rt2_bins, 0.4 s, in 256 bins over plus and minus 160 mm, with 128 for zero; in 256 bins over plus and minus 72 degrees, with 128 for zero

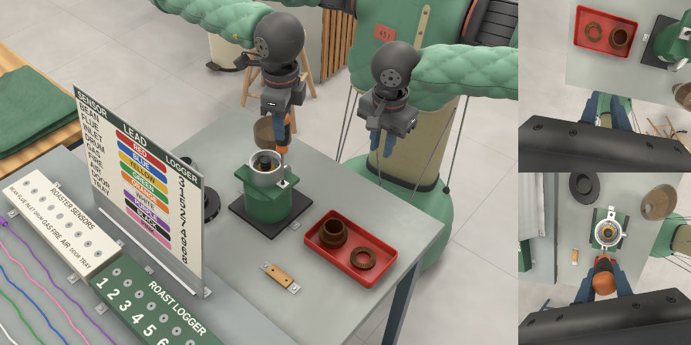R 691 -34 296, 0 0 -100, -96 -26 0, 29. L 568 135 222, 0 0 -100, -17 -99 0, 22. Camera 1343 394 989, -55 -42 -72, -56 83 -5

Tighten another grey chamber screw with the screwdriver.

0 130 128 128 128 128 41 201 128 128 128 128 128 128 204
